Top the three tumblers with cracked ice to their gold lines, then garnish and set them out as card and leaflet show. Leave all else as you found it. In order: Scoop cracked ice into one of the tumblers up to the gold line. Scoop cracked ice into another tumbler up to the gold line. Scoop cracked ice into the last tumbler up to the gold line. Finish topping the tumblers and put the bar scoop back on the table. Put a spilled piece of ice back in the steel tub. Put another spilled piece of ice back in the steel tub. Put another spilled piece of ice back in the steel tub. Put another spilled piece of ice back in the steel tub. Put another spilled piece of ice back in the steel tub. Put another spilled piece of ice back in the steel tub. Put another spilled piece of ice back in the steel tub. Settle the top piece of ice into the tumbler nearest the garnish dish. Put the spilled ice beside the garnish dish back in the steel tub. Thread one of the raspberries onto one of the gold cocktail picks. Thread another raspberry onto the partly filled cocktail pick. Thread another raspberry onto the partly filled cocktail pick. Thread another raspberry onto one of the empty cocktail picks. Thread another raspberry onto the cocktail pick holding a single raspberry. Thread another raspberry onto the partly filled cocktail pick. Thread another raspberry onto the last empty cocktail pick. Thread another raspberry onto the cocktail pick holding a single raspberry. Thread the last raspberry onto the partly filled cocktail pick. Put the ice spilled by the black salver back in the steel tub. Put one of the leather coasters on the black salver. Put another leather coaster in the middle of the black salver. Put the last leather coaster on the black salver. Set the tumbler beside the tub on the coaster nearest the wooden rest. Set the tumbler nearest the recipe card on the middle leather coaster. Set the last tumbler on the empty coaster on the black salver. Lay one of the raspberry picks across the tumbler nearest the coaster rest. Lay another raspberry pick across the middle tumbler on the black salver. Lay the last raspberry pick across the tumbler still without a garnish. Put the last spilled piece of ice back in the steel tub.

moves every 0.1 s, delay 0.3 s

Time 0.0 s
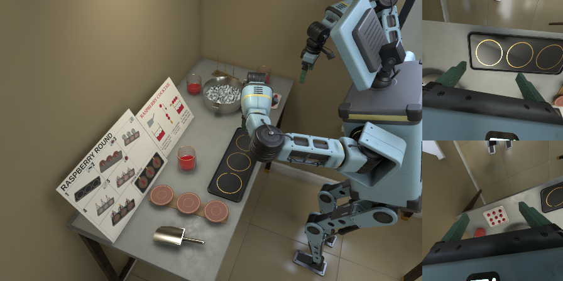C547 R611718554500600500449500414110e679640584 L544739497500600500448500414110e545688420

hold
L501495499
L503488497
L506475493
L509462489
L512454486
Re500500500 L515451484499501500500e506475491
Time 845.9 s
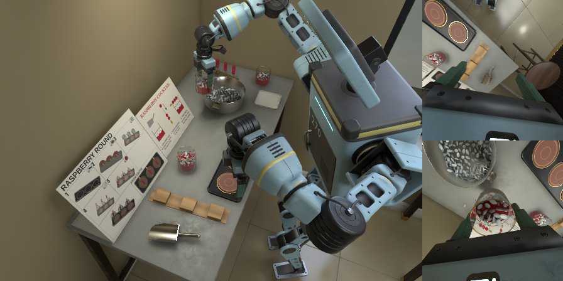C547 R493718542500600500552500415080e563635561 L520699392500600500511500401110e568655332

B491509511
hold
hold
hold
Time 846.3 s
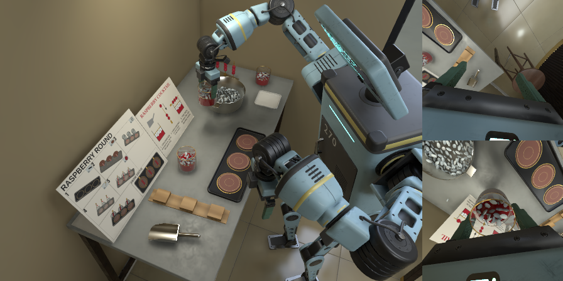C547 R497718520500600500559500419080e565635546 L537698373499600500520500402110e588655318

R500499500
hold
hold
hold
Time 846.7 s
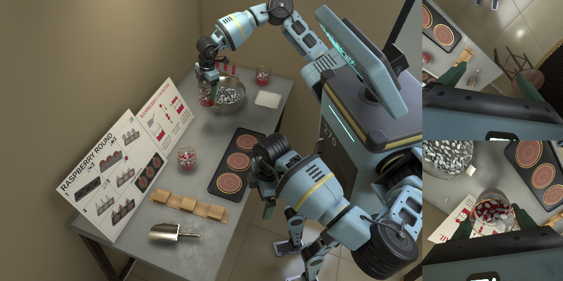C547 R496719521500600500559500420080e565635546 L536699374500600500520500402110e589655318

hold
R502491500500498500500
R505480500500497500500
R509467501500494500500
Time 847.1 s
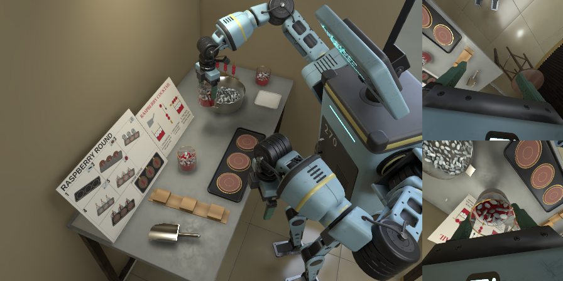C547 R496718520500600500559500420080e565635546 L537698373500600500520500402110e589655318

R512457503500492500500
R516452507500491500500
R520452512500490500500e526491514
R524456518500490500500
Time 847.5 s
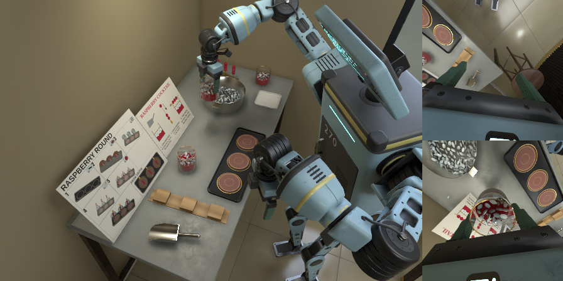C547 R499708521500600500565500424080e568632547 L537698373500600500520500402110e589655318

R527459524500490500500
R529465529500490500500
R530470532500491500500
R532477536500491499500
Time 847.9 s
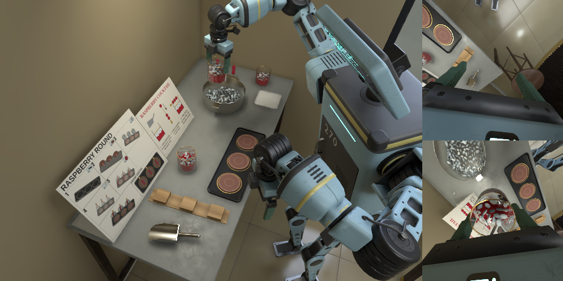C547 R508688527500600500575500434080e580628552 L537698373500600500520500402110e590655318

R533483539500491499500
R533491541500491500500
R532499542500491500500e532520520
R529508543500490500500e532514514
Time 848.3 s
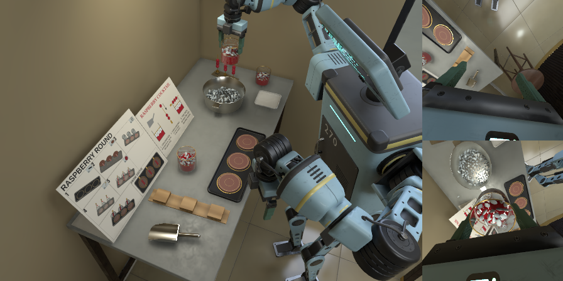C547 R521675542500600500584500446080e594630562 L537699373500600500520500402110e590655318

R526517541501490500500e531513511
R521526538501491500500e525518512
R515536533500491499500
R505543525500491500500
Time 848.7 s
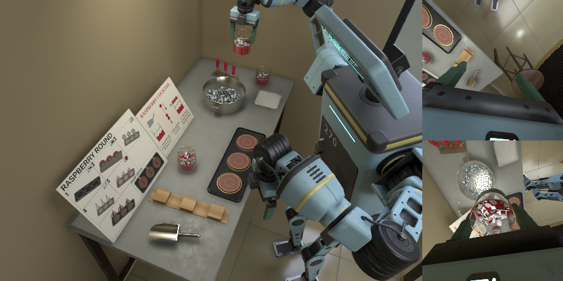C547 R535676561499600499591500458080e608638571 L537698373500600500520500402110e589655318

R497547516501491500500
R489548504501492500500
R483547493501493500500
R478544484500493500500
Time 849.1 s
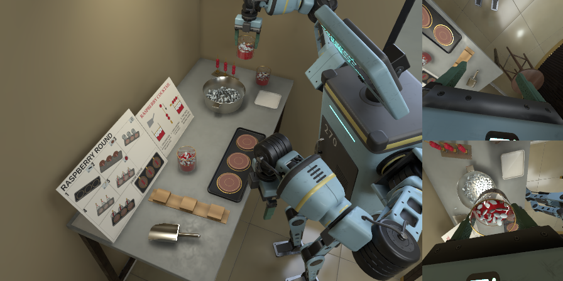C547 R540693574500600499596500471080e617647576 L537698373500600500520500402110e589655318

R475539477500494500500
R474534470500495500500e468536505
R475530464500495500500e466550504
R475526460500495500500
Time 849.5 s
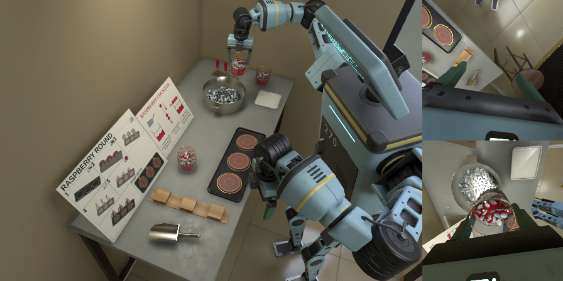C547 R533712572500600500598500481080e610655579 L537698373500600500520500402110e589655318

R476522457500495500500e460570491
R478520454500495500500e460561483
R478515451500495501500e461546478
R482513449500496500500e464529477
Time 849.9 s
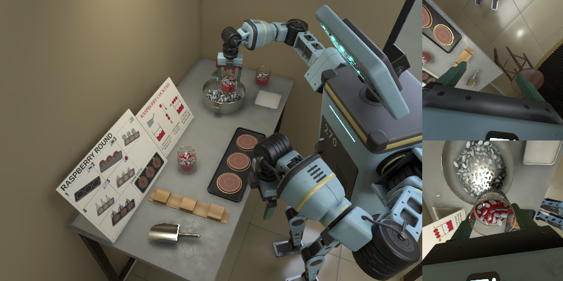C547 R521727554500600500599500489080e595677580 L537698373500600500520500402110e590655318

R485512448500496500500e467518477
R487509449500496501500e469509478
R490510448500497500500e470505478
R492508447500497500500e471506476
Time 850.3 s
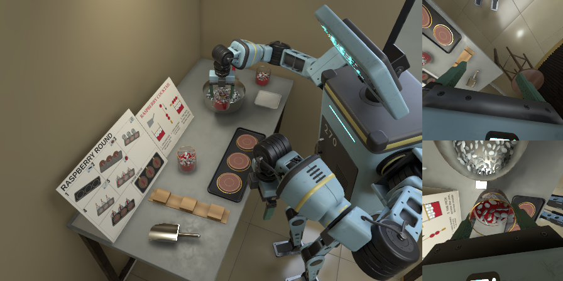C547 R512735533500600500600500496080e578698571 L537698373500600500520500402110e589655318

R495506446500497500500e472504474
R498506446500497500500e474504473
R500506446500497500500e475501472
R503506447500497500500e476502470
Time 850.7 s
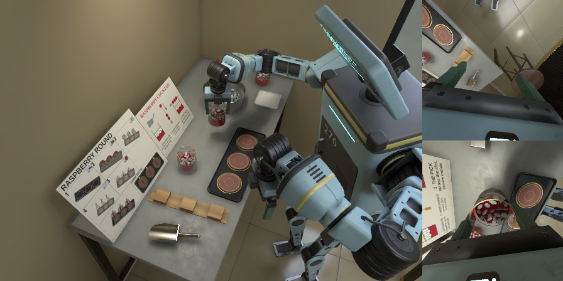C547 R508739509500600500600500501080e564702560 L537698373500600500520500402110e589655318

R505505447500497500500e478507468
R508505447500498500500e480510465
R511505446500498500500e482503466
R513505447500497501500e483498467
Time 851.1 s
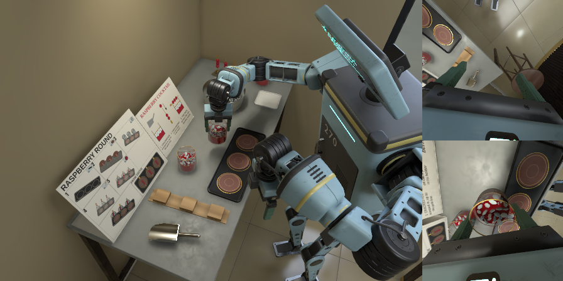C547 R508742485500600500600500505080e553703547 L537699373500600500520500402110e590655318

R515506449e485501466
R518507452500498500500
R517505456
R514504467499498500500
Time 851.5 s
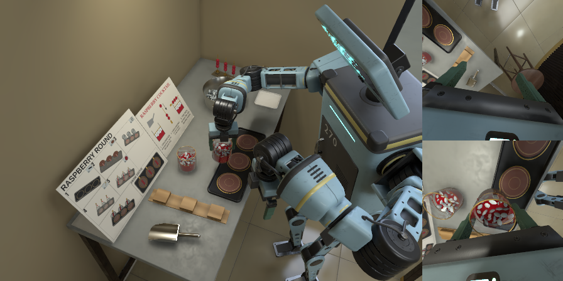C547 R512745464499600500600501508080e545705532 L537698373500600500520500402110e590655318

R509502479
R504501490
hold
hold
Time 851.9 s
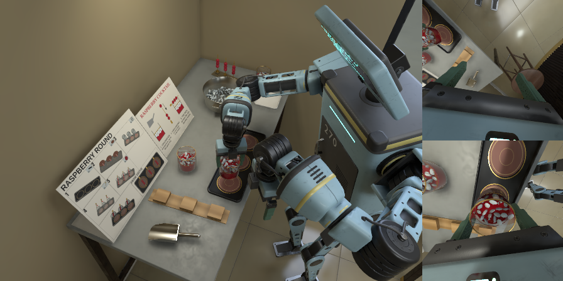C547 R520748444499600500599501511080e541708518 L537698373500600500520500402110e589655318

hold
hold
hold
hold
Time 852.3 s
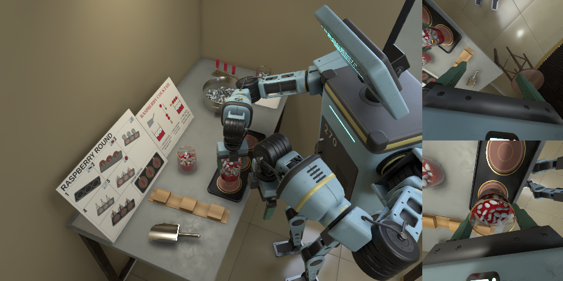C547 R520748443500600499599500511080e540708515 L537698373500600500520500402110e589655318

R500506500
R500514500
R500521500
R500524499
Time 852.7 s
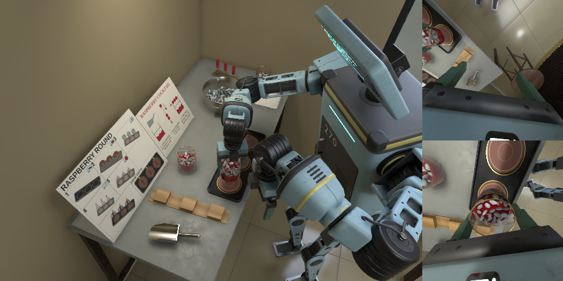C547 R520749443500600499599501511080e540708515 L537698373500600500520500402110e589655318

R500521499
R500514500
R500507500
R500503500
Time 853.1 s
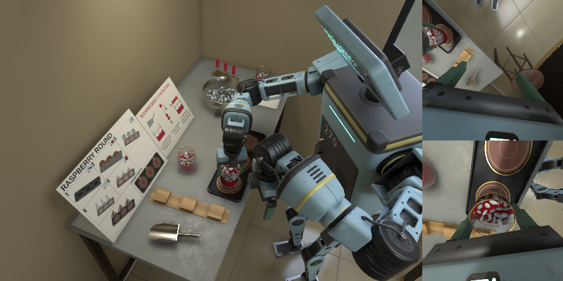C547 R521759443500600500599500511080e542712516 L537699373500600500520500402110e589655318

R500501500
R500501500501500500500
hold
hold
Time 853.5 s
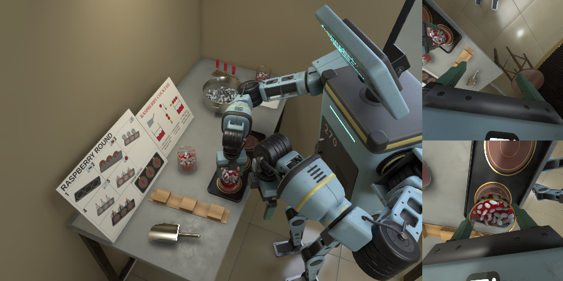C547 R520762443500600499599500511080e543714516 L537698373500600500520500402110e589655318

R500499500500500500500
hold
hold
hold
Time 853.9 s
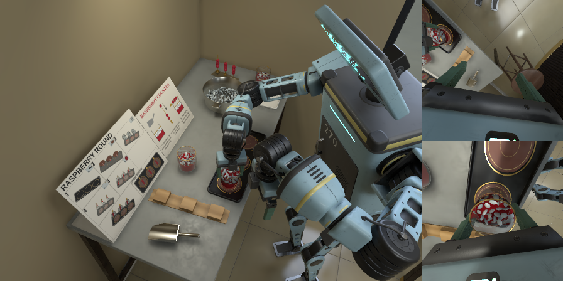C547 R520762443500600500599500512080e543714515 L537699373500600500520500402110e589655318

R500500500500500500522
hold
hold
hold
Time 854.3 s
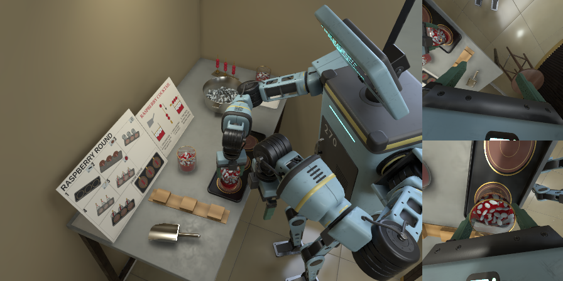C547 R520762443500600500599500512081e543714516 L537698373500600500520500402110e589655318

hold
hold
hold
R500496500
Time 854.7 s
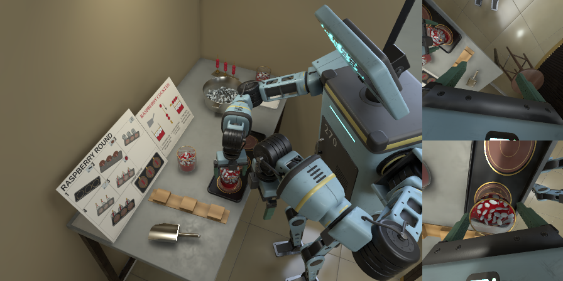C547 R520762443500600499599500512102e543714516 L537698373500600500520500402110e589655318

R500490500
R499481501
R497474502501500500500
R490472506
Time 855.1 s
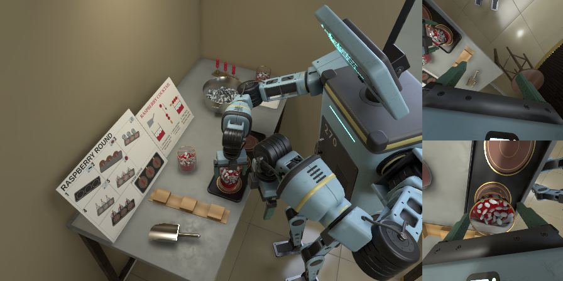C547 R520760443500600500599500512102e543714516 L537699373500600500520500402110e589655318

R480473511
R469478516
R462484520501500499500
R457488521
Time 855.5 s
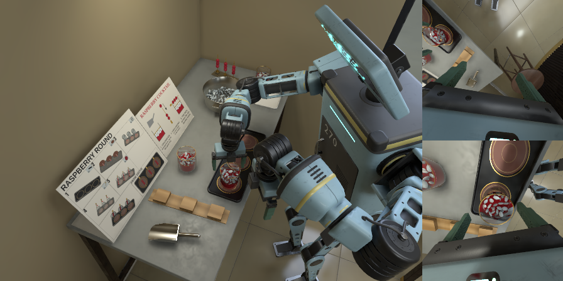C547 R517749445500600500599500511102e541709516 L537698373500600500520500402110e589655318

R455492520500501500500
R455497519
R455500519
R456502518499500501500
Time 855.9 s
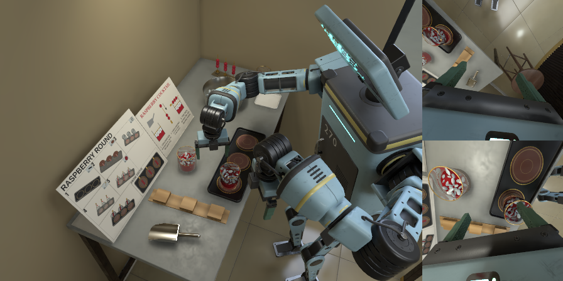C547 R500743453501600501599499511102e539702517 L537698373500600500520500402110e589655318

R459504517499500502500
R469504513
R481504508
R491502504500500501500
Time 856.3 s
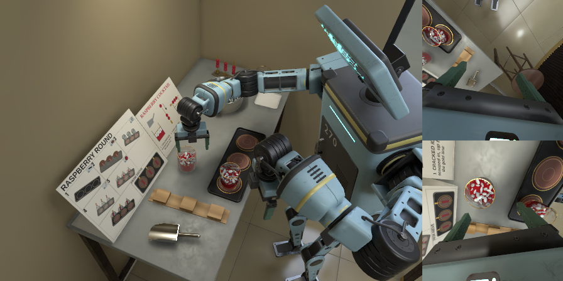C547 R480743462501600500599499511102e537697513 L537698373500600500520500402110e589655318

hold
hold
hold
R501507502
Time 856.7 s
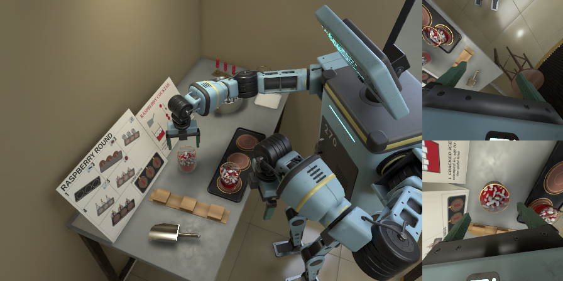C547 R473744465500600500599499511102e536695508 L537698373500600500520500402110e589655318

R502515503
R504522505
R504526505
R502527503
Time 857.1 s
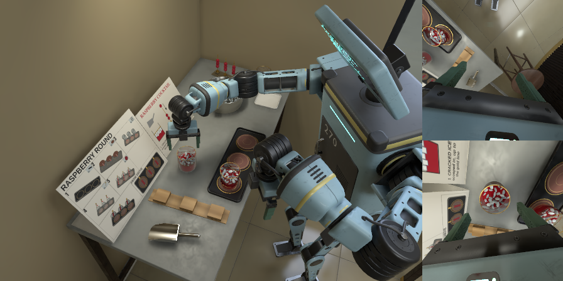C547 R473746465500600500599500511102e536695509 L537698373500600500520500402110e589655318

R501525501
R500521500
R500518500
R500512500
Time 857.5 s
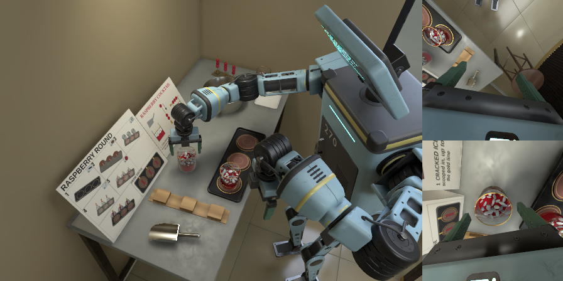C547 R475757467500600500599500511102e537701511 L537698373500600500520500402110e589655318

R500507500
R500503500
hold
hold
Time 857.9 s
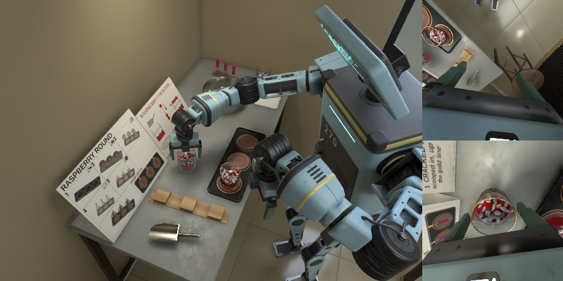C547 R475764467500600500599500511102e538704510 L537698373500600500520500402110e589655318

R500500500500500500460
R500500500500500500460
R500500500500500500460
R500500500500500500460
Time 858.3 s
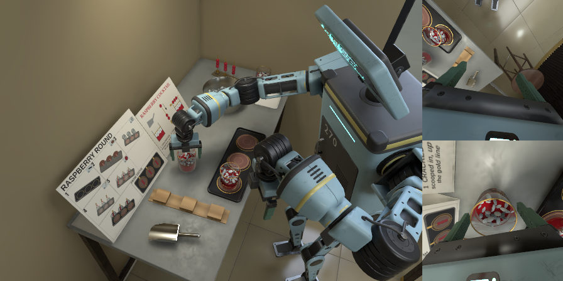C547 R475765467500600500599500511102e538705510 L537698373500600500520500402110e589655318

R500500500500500500490
R500500500500500500490
R500500500500500500490
hold
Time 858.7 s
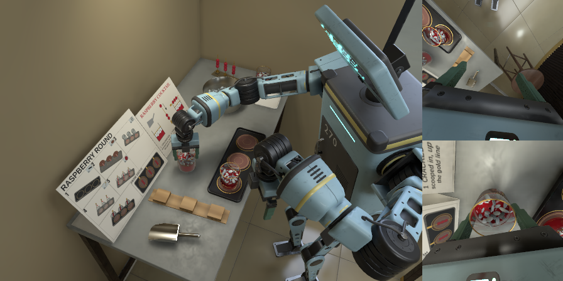C547 R475765467500600500599500511080e538705510 L537698373500600500520500402110e589655318

hold
hold
hold
R500496500
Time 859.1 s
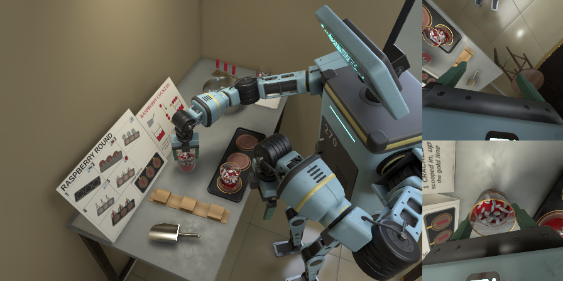C547 R475765467500600500599500511080e538705510 L537698373500600500520500402110e589655318

R501491500
R506484501499498500500
R513481503499495500500
R525481507500491500500
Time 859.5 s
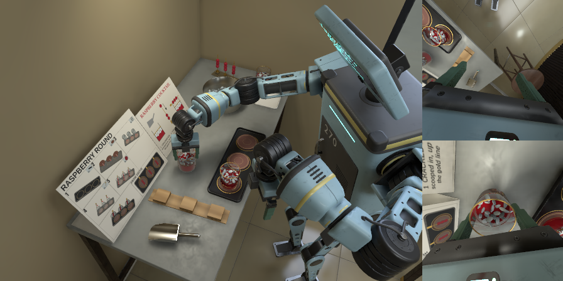C547 R475764467500600501599500511080e538705510 L537699373500600500520500402110e589655318

R537484508500487500500
R544489509500485499500
R548492508500484499500
R549494506500483499500
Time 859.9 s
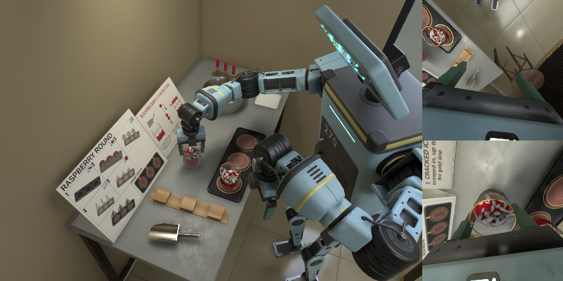C547 R483756469499600500598501521080e539703518 L537698373500600500520500402110e589655318

R549495504500483499500
R549496502500483499500
R549496500500483499500
R548495499500484499500
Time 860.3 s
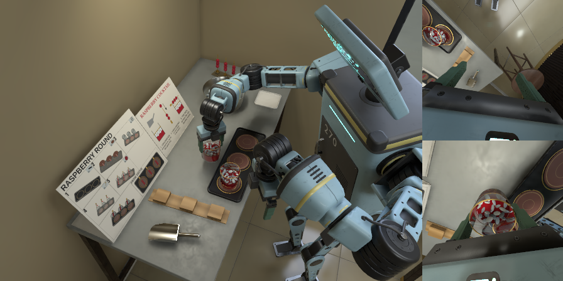C547 R504753472499600500590501545080e545705534 L537698373500600500520500402110e589655318

R544494498500485500500
R533495498500489500500
R521497498500493499500
R509498498
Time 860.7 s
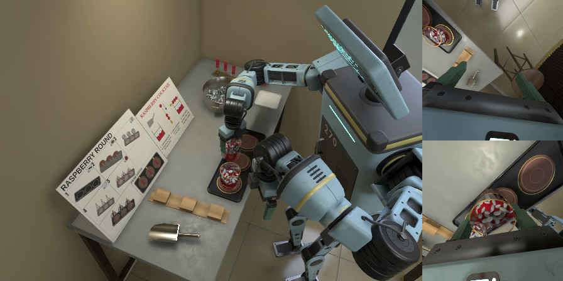C547 R525751472500600500576501565080e551705543 L537698373500600500520500402110e589655318

R502499499500499500500
hold
hold
hold
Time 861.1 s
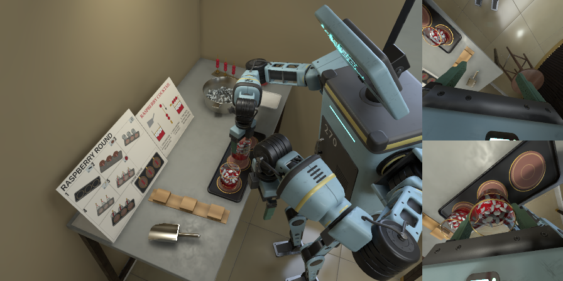C547 R533750472500600500570500572080e552705545 L537698373500600500520500402110e589655318

hold
R500506500
R500513500
R499519500e502505500
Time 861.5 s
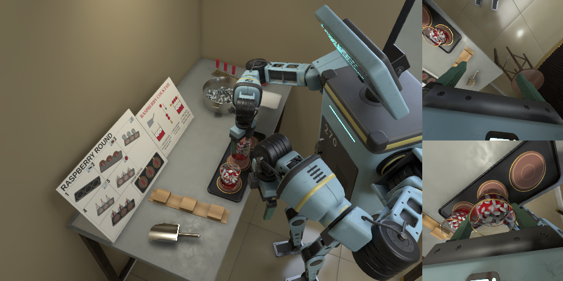C547 R533750472500600500569500572080e552705545 L537698373500600500520500402110e589655318

R499522499e502506499
R500518499e502506499
R500511500
R500506500
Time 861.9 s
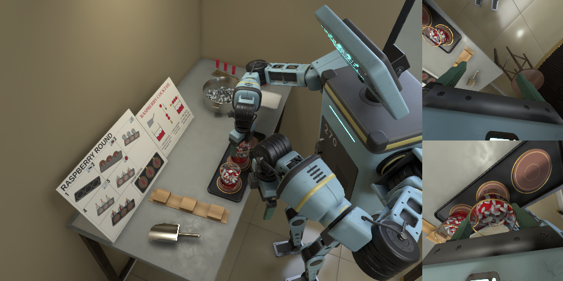C547 R532756471500600500569500572080e553707545 L537698373500600500520500402110e589655318

R500503500
R500501500
hold
hold
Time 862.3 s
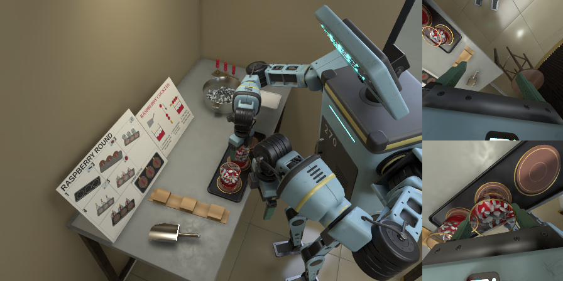C547 R532762471500600500569501572080e554709545 L537698373500600500520500402110e589655318

R500499500
hold
hold
hold
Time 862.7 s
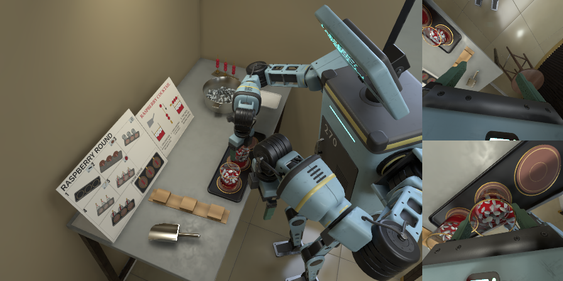C547 R532762471500600500569500572080e554709545 L537698373500600500520500402110e589655318

R500500500500500500521
hold
hold
hold
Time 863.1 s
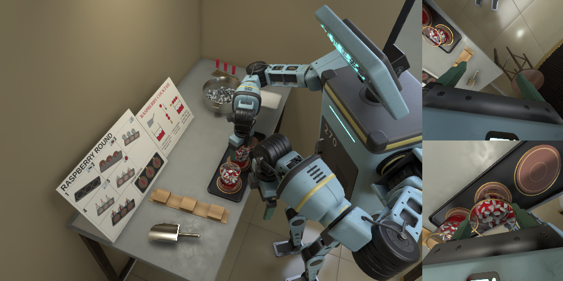C547 R532762471500600500569501572081e554709545 L537698373500600500520500402110e589655318

hold
hold
R500495500
R501489500
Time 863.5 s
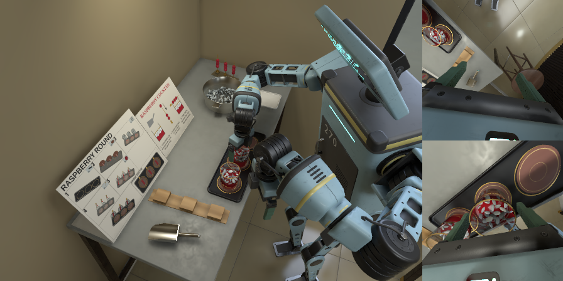C547 R532762471500600500569500572101e554709545 L537698373500600500520500402110e589655318

R501479502500499500500
R502472506500498500500
R506471515500494501500
R511476527499490501500
